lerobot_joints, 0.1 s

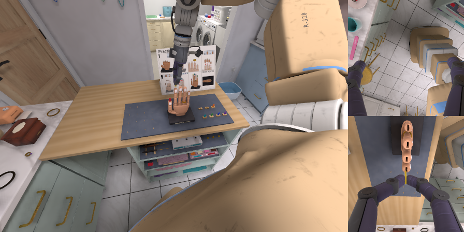R joints 139 39 -133 88 -75 38 -18, 428 -357 253, 6 12 -99, -87 50 1, 0, tips 0 -8 145, 0 6 146. L joints 159 36 -124 113 -84 52 -117, 305 299 336, 0 0 -100, 0 -100 0, 126, tips 0 75 146, 0 -74 147. Torso joints 519. Base. Head -40 48. Camera 80 -52 537, 51 -43 -74, -65 -76 0
{"right_j1.pos": 138.7, "right_j2.pos": 39.5, "right_j3.pos": -132.6, "right_j4.pos": 87.9, "right_j5.pos": -74.8, "right_j6.pos": 38.2, "right_j7.pos": -18.0, "right_grip.pos": 0, "right_thumb_x.pos": 0.0, "right_thumb_y.pos": -7.6, "right_thumb_z.pos": 145.2, "right_index_x.pos": 0.0, "right_index_y.pos": 5.7, "right_index_z.pos": 146.0, "left_j1.pos": 159.0, "left_j2.pos": 36.1, "left_j3.pos": -123.9, "left_j4.pos": 112.9, "left_j5.pos": -83.9, "left_j6.pos": 51.6, "left_j7.pos": -117.1, "left_grip.pos": 100, "left_thumb_x.pos": 0.0, "left_thumb_y.pos": 74.6, "left_thumb_z.pos": 146.0, "left_index_x.pos": 0.0, "left_index_y.pos": -74.0, "left_index_z.pos": 146.6, "t1.pos": 518.9, "forward.pos": 0.0, "left.pos": 0.0, "turn_left.pos": 0.0, "pan.pos": -40.3, "tilt.pos": 47.9}

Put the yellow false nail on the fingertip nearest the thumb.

{"right_j1.pos": 138.4, "right_j2.pos": 40.2, "right_j3.pos": -132.2, "right_j4.pos": 89.1, "right_j5.pos": -74.4, "right_j6.pos": 37.3, "right_j7.pos": -17.2, "right_grip.pos": 0, "right_thumb_x.pos": 0.0, "right_thumb_y.pos": 3.5, "right_thumb_z.pos": 140.0, "right_index_x.pos": 0.0, "right_index_y.pos": -11.3, "right_index_z.pos": 136.7, "left_j1.pos": 159.0, "left_j2.pos": 36.1, "left_j3.pos": -123.9, "left_j4.pos": 112.9, "left_j5.pos": -83.9, "left_j6.pos": 51.6, "left_j7.pos": -117.1, "left_grip.pos": 100, "left_thumb_x.pos": 0.0, "left_thumb_y.pos": 74.6, "left_thumb_z.pos": 146.0, "left_index_x.pos": 0.0, "left_index_y.pos": -74.0, "left_index_z.pos": 146.6, "t1.pos": 518.9, "forward.pos": 0.0, "left.pos": 0.1, "turn_left.pos": 0.0, "pan.pos": -40.3, "tilt.pos": 47.9}
